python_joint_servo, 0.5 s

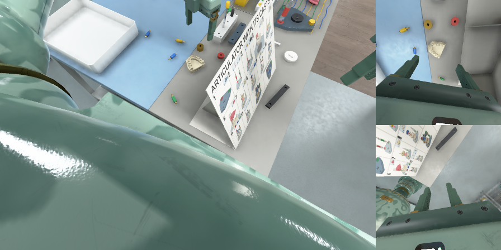R joints 117 38 -105 107 141 -103 52, 420 -159 320, -1 0 -100, 72 -69 0, 40. L joints 99 36 -110 77 125 -89 48, 539 247 180, 0 0 -100, -30 -95 0, 92. Torso joints 461. Base. Head 30 69. Camera 80 28 572, 31 18 -93, 50 -87 0
right.servo_j([2.040, 0.661, -1.830, 1.872, 2.458, -1.796, 0.910])
right.gripper.move(0.040)
left.servo_j([1.721, 0.622, -1.928, 1.344, 2.183, -1.556, 0.837])
left.gripper.move(0.092)
torso.move(0.461)
base.move(0.000, 0.000, 0.000)
head.move(0.523, 1.200)

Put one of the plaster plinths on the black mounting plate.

right.servo_j([2.041, 0.661, -1.830, 1.872, 2.459, -1.796, 0.911])
left.servo_j([1.522, 0.595, -1.928, 1.244, 2.020, -1.369, 0.564])
